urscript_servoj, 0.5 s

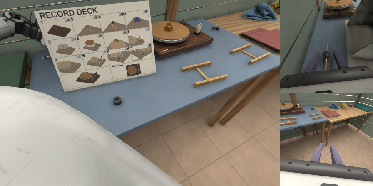R joints 56 100 -55 94 -52 45 -40, 515 -511 171, 75 31 -58, 38 -92 0, 34. L joints 64 86 -80 43 -30 64 -83, 465 696 37, 70 -28 -66, -37 -93 0, 58. Torso joints 278. Base. Head 35 50. Camera 133 44 422, 53 37 -77, 57 -82 0
servoj([0.9789, 1.7510, -0.9596, 1.6406, -0.9142, 0.7792, -0.7020]) # right
rq_move(188) # right
servoj([1.1210, 1.5020, -1.3985, 0.7518, -0.5206, 1.1238, -1.4531]) # left
rq_move(139) # left
set_torso([0.278])
set_base([0.000, 0.000, 0.0000])
set_head([0.6118, 0.8734])

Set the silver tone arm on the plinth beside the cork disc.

servoj([1.1217, 1.5047, -1.3974, 0.7573, -0.5232, 1.1211, -1.4497]) # left
rq_move(219) # left
set_base([0.000, 0.000, -0.0001])
set_head([0.6097, 0.8734])
